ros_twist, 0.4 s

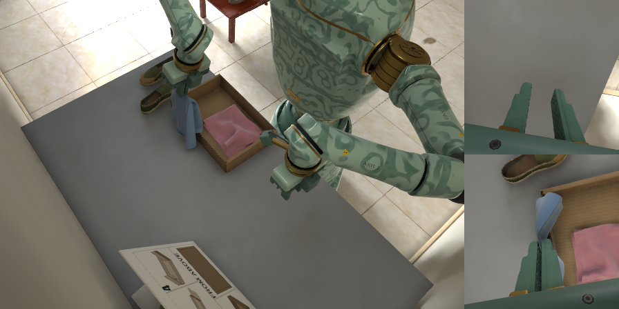R 501 -100 174, 9 -22 -97, -100 -3 -9, 3. L 461 292 174, -1 0 -100, -100 0 1, 25. Base. Camera 801 499 926, -33 -41 -85, -80 60 2

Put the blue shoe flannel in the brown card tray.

right_twist: {linear: {x: -0.059, y: 0.000, z: -0.018}, angular: {x: 0.00, y: -0.06, z: 0.01}}
right_gripper: {position: 0.004}
left_twist: {linear: {x: 0.000, y: 0.000, z: 0.000}, angular: {x: 0.00, y: 0.00, z: 0.00}}
left_gripper: {position: 0.025}
cmd_vel: {linear: {x: 0.000, y: 0.000}, angular: {z: 0.000}}
